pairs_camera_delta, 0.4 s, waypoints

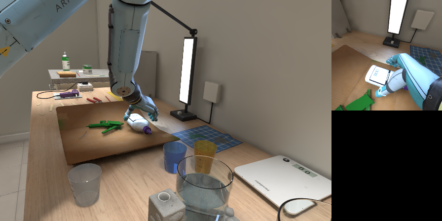R -110 23 800, -32 66 68, 85 -12 52, 93, tips 15 -7 124, 21 100 125, 4 101 125, -12 101 122, -28 101 104. Camera 1133, 6 -95 -31

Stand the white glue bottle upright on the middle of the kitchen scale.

position x=-5 y=+19 z=+11 rotation rx=+0.1 ry=+0.0 rz=+0.1 grip=-16 thumb thumb_x=+0 thumb_y=+10 thumb_z=+0 index index_x=+0 index_y=-9 index_z=+0 middle middle_x=+0 middle_y=-8 middle_z=+0 ring ring_x=+0 ring_y=-8 ring_z=+0 little little_x=+0 little_y=-4 little_z=+2
